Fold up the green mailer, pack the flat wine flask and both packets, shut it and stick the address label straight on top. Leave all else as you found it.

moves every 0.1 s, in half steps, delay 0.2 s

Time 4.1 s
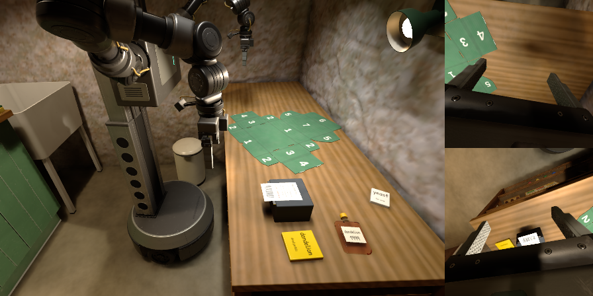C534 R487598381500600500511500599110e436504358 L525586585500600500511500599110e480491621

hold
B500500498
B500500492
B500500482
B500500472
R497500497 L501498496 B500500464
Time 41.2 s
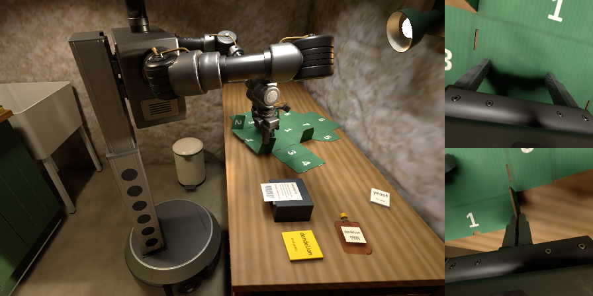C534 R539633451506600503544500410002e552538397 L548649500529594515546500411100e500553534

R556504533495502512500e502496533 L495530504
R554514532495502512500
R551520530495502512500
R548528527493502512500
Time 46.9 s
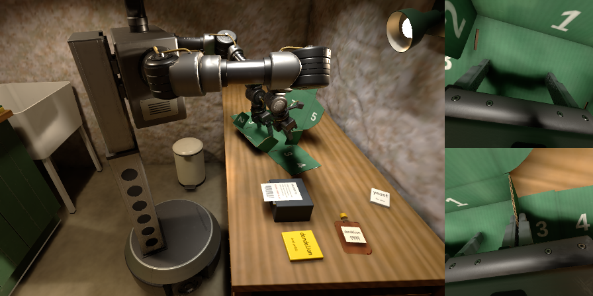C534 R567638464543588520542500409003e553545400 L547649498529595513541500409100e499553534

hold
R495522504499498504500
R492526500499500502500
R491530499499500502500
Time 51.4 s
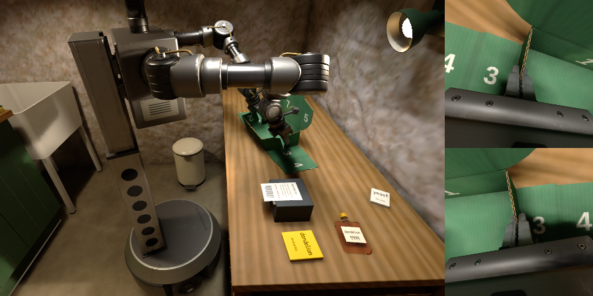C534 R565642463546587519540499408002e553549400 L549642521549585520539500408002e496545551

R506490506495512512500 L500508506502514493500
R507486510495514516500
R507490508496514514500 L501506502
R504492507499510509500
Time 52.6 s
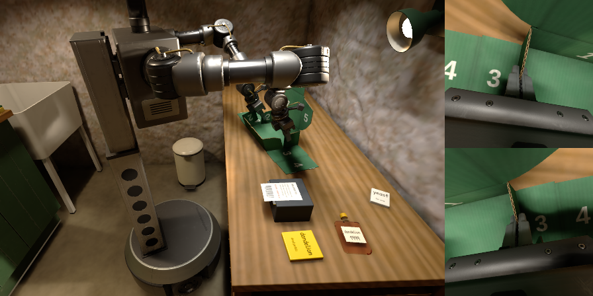C534 R566639464537592512530501405002e553545404 L549642522551585516530500405002e495543555

R502510499 L503506503502500493500
L512506505503500491500
L521508506503500491500
L530516508
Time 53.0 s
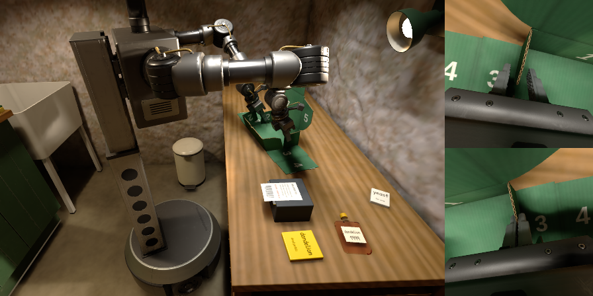C534 R566639464537592512530500405002e553545404 L549642522552584516530500405034e495543555

L530522508
L523524506
L516524504501502496480
L511518503
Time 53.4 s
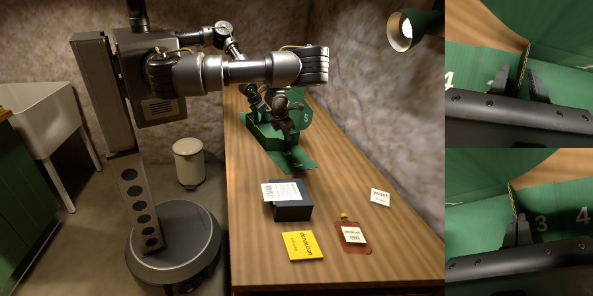C534 R566639464537592512530500405002e553545404 L554643524554583517530500405034e495545554

L511514503501500496466
L509510501
hold
R502510499 L507510504
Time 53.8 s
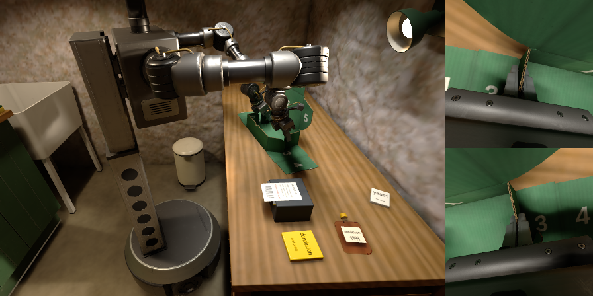C534 R566639464537592512530500405002e553545404 L556645524553583516529500404003e495547554

hold
hold
R502502501500500500500
hold
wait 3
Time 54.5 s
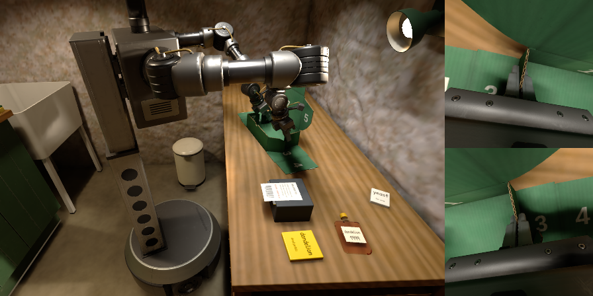C534 R566639464537592512530500405002e553545405 L556645524553584516529500404002e495547554

hold
R502504501500500500510
R502504501500500500507
hold
hold
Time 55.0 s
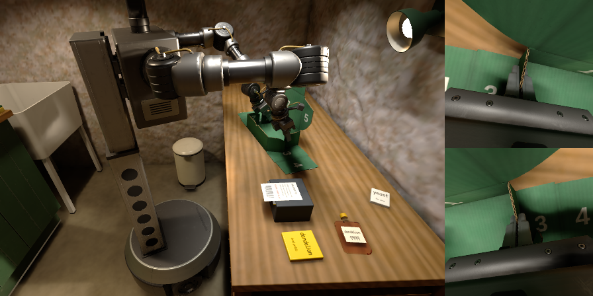C534 R566639464537592512530500405002e553545405 L556645524553583516529500404002e495547554

R502500501500500500506
hold
hold
L505510503502500493500
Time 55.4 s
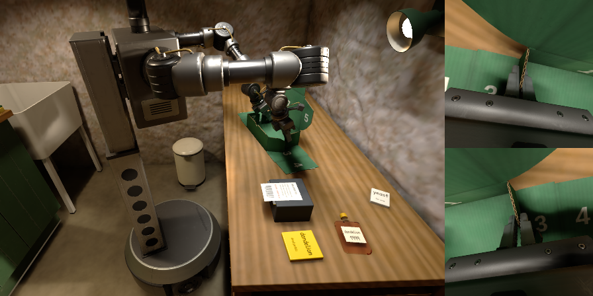C534 R566639464537592512530500405007e553545405 L556645524553583516529500404002e495547554

R500498500
R493470498
R486438494501500502496
R476432478500500508500
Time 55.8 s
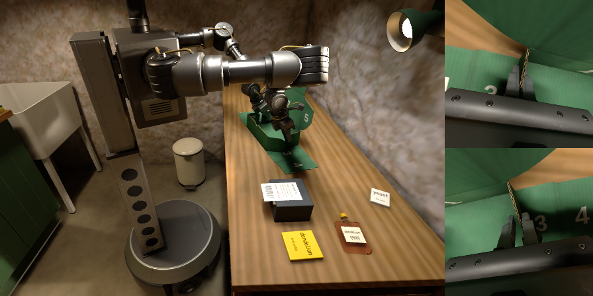C534 R566639464537592512530500405013e553545405 L556645524553583516529500404002e495547554

R468452456500500519487
R460480433498500528500
R458502423500500534500
R467538441499500530500e492522431
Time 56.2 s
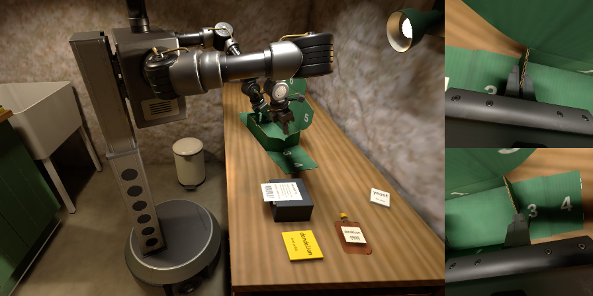C534 R560627458530595512530503405000e552537398 L556645524553583516529500404002e495547554

R484566474498498521500e499538477
R500562513497498511500
R508534539498500507500
R509510556
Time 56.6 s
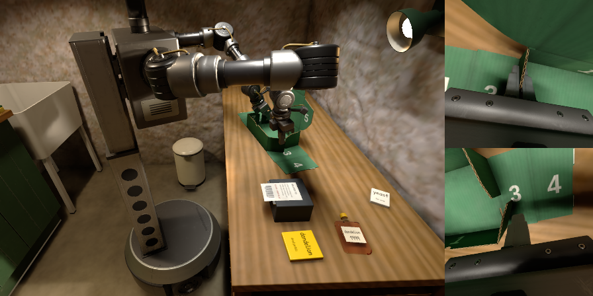C534 R555635449513598511530507405000e551540386 L556645524553583516529500404002e495547554

R503504564496500501500
R493502565496500499500
R483502560495500497500
R475500549495500497500
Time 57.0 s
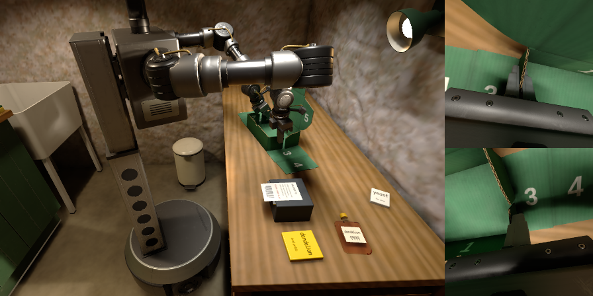C534 R555637459511599509530506405000e552543396 L556645524553583516529500404002e495547554

R468500539495500497500
R469500528496500499500
R474502518496500499500
R501502502498500501500
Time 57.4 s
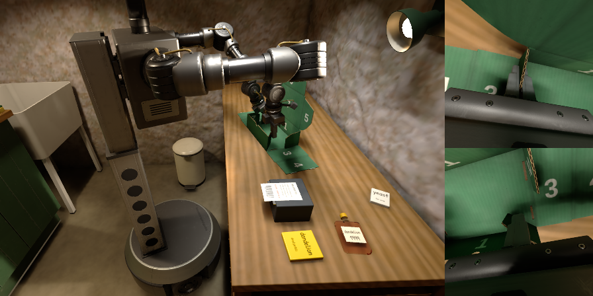C534 R550637468513599506529502404000e553543410 L556645524553583516529500404002e495547554

R528502483502500501500
R543502464507500502500e502496439
R541502450509500503500
R529500445509500503500
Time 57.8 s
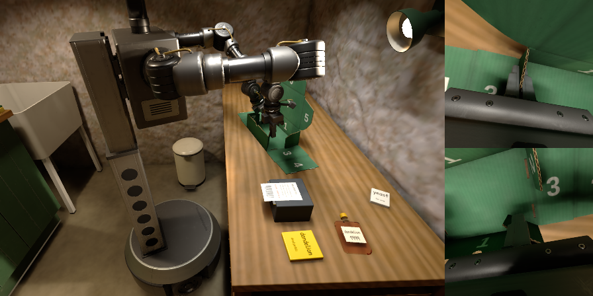C534 R551637468513599506529502404000e553543411 L556645524553583516529500404002e495547554

R518502444511500503500
R518500436519500500500
R525498425531502499500
R533494417537504499500
